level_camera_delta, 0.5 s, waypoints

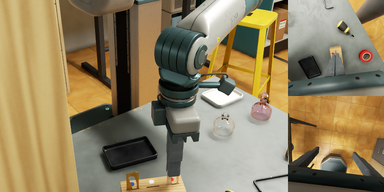R -666 302 898, 0 100 0, -60 0 80, 128. L 62 495 521, 0 100 0, 17 0 -99, 0. Camera 1318, 0 53 85, 100 0 0

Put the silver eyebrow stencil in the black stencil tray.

R500500500500500500500 L500499501500500500499
